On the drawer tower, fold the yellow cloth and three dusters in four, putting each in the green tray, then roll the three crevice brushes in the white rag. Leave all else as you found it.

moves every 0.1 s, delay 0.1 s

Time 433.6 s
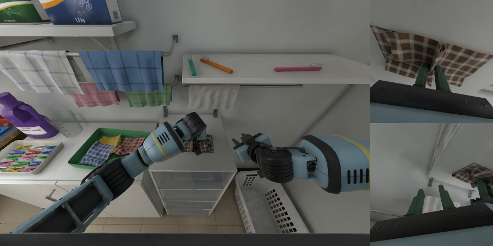C543 R555607337496553585415543469035e626547274 L506631351501592540400500502019e443597288 E500543

L500504500
hold
L500504500500500500494
L500504500499500500494
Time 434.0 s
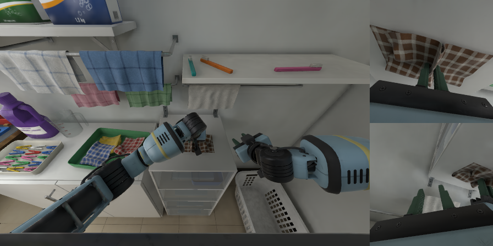C543 R555607337496553585415543469035e626547274 L506631351501592540400500502006e443597288 E500543

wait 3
L501503500
hold
hold
L500504500500500500500
hold
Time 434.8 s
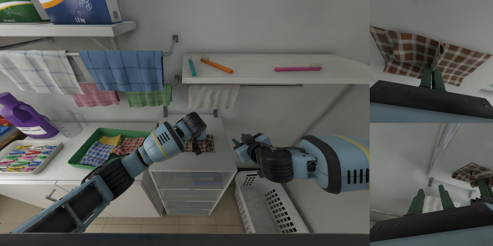C543 R555607337496553585415543469035e626547274 L506630351501592540400500502004e443597288 E500543

hold
L500503500
hold
L500504500
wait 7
L500503500
hold
L500504500
hold
hold
hold
hold
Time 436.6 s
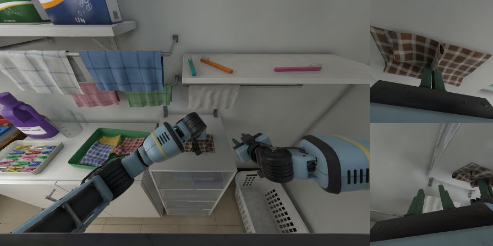C543 R555607337496553585415543469035e626547274 L506630351501592540400500501004e443597288 E500543

hold
hold
L500503500
hold
L500504500
hold
hold
hold
hold
hold
hold
hold
L500503500
hold
L500504500
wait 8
L500503500
hold
L500504500
hold
hold
hold
hold
hold
hold
L501498499
L501495498
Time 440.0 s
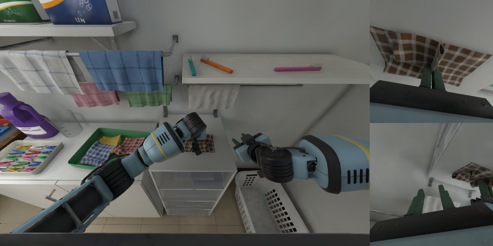C543 R555607337496553585415543469035e626547274 L506631351501592540400500501004e443597288 E500543

L502490497
L502485495499500500495
L503482495
L503481495
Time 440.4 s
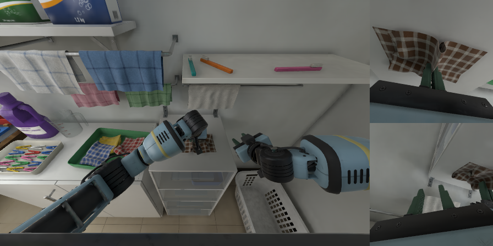C543 R555607337496553585415543469035e626547274 L506626349501592539400500502003e443596288 E500543

L504482495
L504481495500500501500
L505481495
L505482494
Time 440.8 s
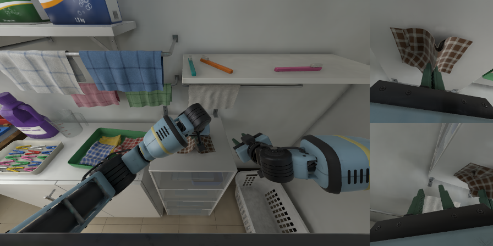C543 R555607337496553585415543469035e626547274 L508618347500592539400500501003e445593290 E500543

L506482494
L506481494
L507482494
L507483495
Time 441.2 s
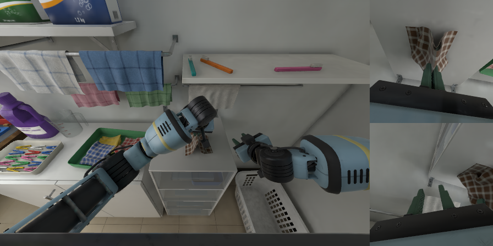C543 R555607337496553585415543469035e626547274 L510610345500592539400499502003e448590291 E500543

L507483495
L507484495
L506488496e503490505
L504491498e500489505
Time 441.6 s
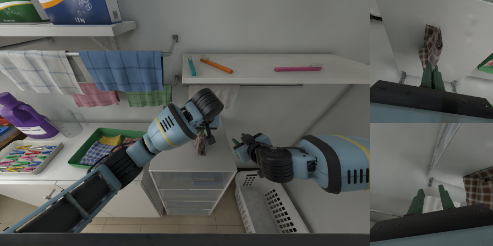C543 R555607337496553585415543469035e626547274 L513603343500592539400499501003e451587292 E500543

L501496499e499494503
hold
hold
hold
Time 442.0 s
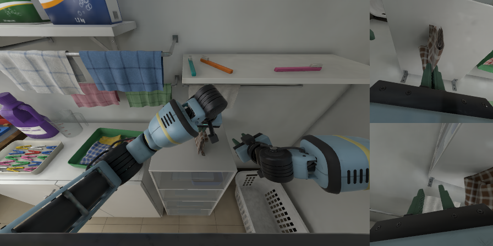C543 R555607337496553585415542469035e626547274 L514600342500592539400499501003e451584294 E500543

hold
hold
hold
hold
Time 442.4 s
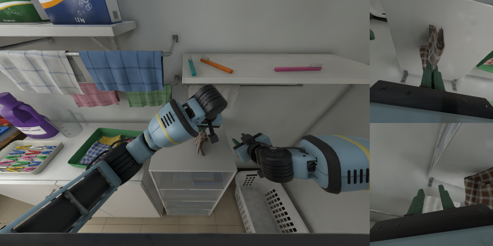C543 R555607337496553585415543469035e626547274 L514600342500592539400499501003e451584294 E500543

hold
hold
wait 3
L499501500500500497500
L497502500499500495500
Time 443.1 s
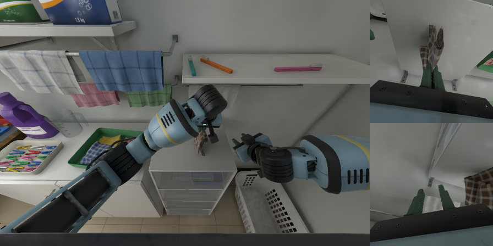C543 R555607337496553585415542469035e626547274 L514600342500592539400500502003e451584294 E500543

L494504500499500492500
L492506500499500490500
L490508500499499488500
L489508500499499487500
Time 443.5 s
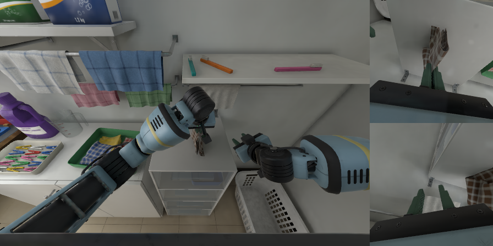C543 R555607337496553585415542469035e626547274 L512602342512592538401513501003e446589292 E500543

L488509500499500487500
L487510501499500487500
L486512501499500487500
L486512500499501487500
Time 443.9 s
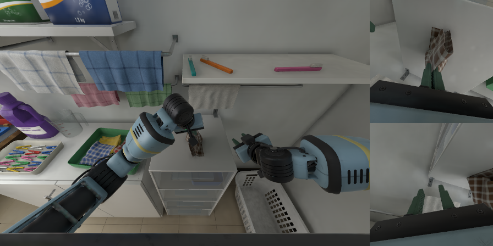C543 R555607337496553585415542469035e626547274 L506607342529588537405532500003e437598287 E500543

L486512500499501487500
L485512501499500488500
L485512501499500488500
L486512500499500488500
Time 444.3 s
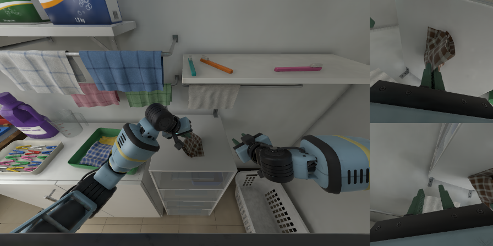C543 R555607337496553585415542469035e626547274 L500612342545582535412548500003e428606280 E500543

L486512500499500489500
L486511501500501489500
L485511501500501489500
L485511501499500489500
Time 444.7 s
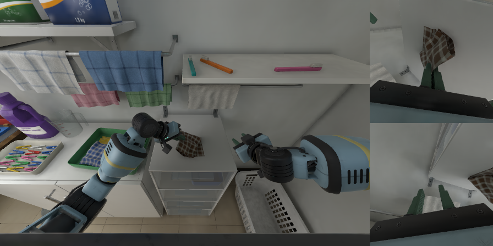C543 R555607337496553585415542469035e626547274 L494617342559573534422562501003e421613272 E500543

L485511501499500489500
L485511500500500490500
L485510500500500491500
L484509501500500492500
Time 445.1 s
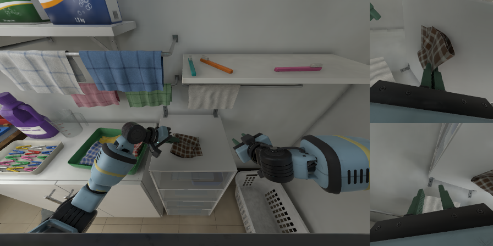C543 R555607337496553585415542469035e626547274 L487621342569564534432573501003e415617264 E500543

L485509501500500492500
L486508500500499493500
L489506500500499494500
L492504501500500496500
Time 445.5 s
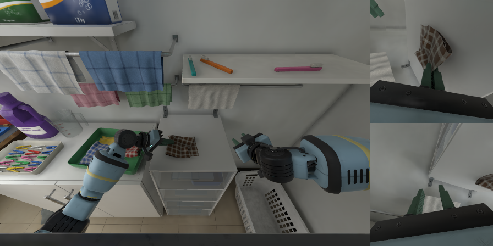C543 R555607337496553585415542469035e626547274 L481625342576556534441580500003e412619258 E500543

L496503501
L499501500
hold
hold
L501495500499499501500
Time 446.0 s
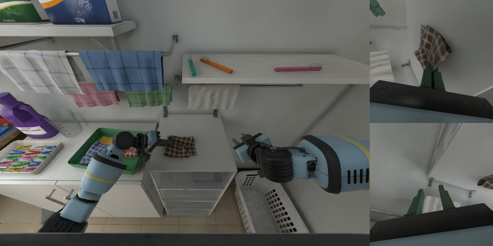C543 R555607337496553585415542469035e626547274 L480626342577554534442582501003e411620256 E500543

L503489500499498504500
L505483500500497507500
L505480500500496508500
L504477499499496510500
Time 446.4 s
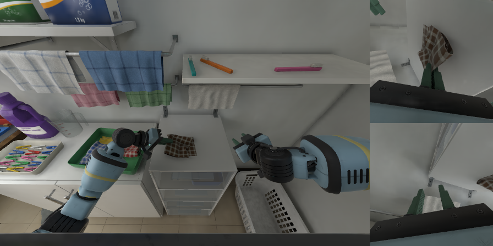C543 R555607337496553585415543469035e626547274 L481622342573558536438578498003e411619258 E500543

L503476500499495510500
L502476500499494509500
L501477498499493508500
L498475496499490507500
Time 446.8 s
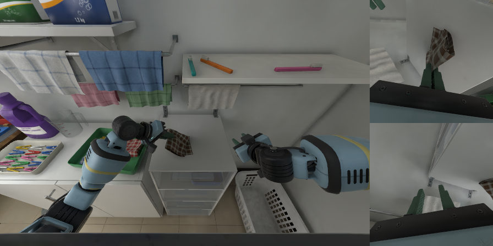C543 R555607337496553585415543469035e626547274 L482612342561568540428569492003e412614266 E500543

L494475494498489506500
L492476491498489505500
L490476490499488504500
L488478490499488504500
